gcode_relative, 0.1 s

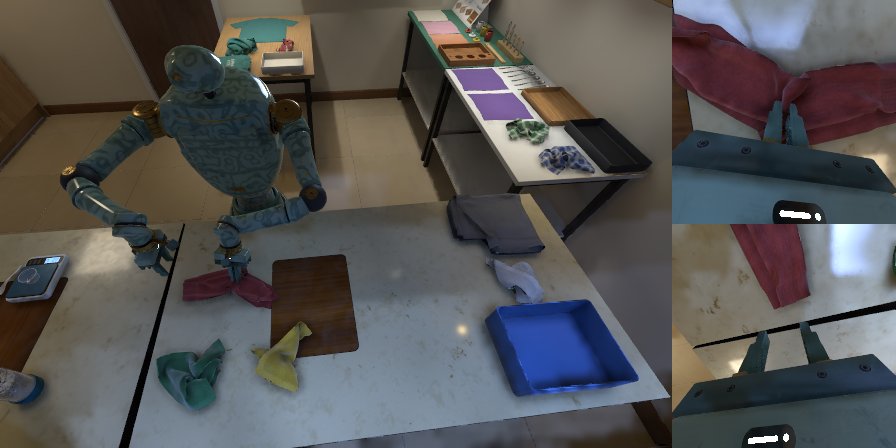R 563 -135 149, 0 0 -100, 100 9 0, 44. L 543 49 19, 38 -5 -92, -14 -99 0, 7. Base. Camera 1048 407 981, -61 0 -79, 1 100 -1

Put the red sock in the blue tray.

T2 G91 G1 X1.4 Y-1.1 Z6.1 A0.2 B0.2 C0.0 S4.7
